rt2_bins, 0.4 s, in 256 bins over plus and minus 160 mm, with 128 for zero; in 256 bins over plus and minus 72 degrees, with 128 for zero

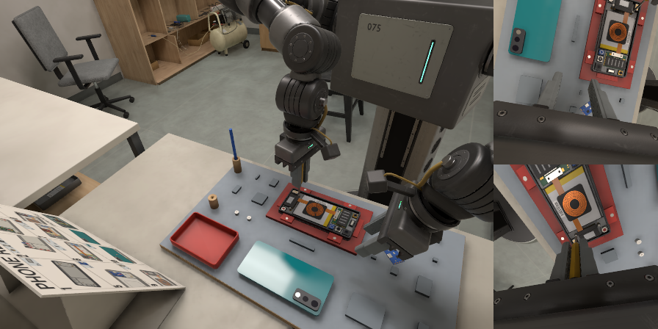R 480 3 88, 0 0 -100, 100 4 0, 14. L 526 197 101, 13 -45 -88, -96 -27 0, 42. Camera 849 308 552, -45 -61 -65, -74 66 -10

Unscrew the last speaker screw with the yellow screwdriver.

0 127 127 127 128 127 218 255 128 128 128 128 128 128 158
